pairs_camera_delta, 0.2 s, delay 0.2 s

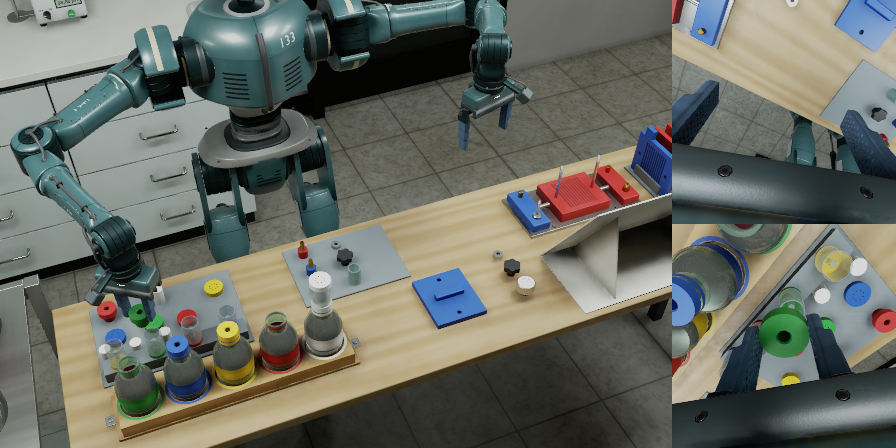R -386 172 1538, 4 72 70, -97 -15 20, 40. L 322 -198 1712, 3 73 68, -81 42 -41, 110. Base. Camera 2169, -3 -72 -69

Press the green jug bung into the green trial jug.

R: position x=-10 y=+51 z=-70 rotation rx=-0.4 ry=-0.1 rz=+0.2 grip=-8 | L: position x=+0 y=+0 z=+0 | base forward=+0 left=+0 turn_left=+0.0
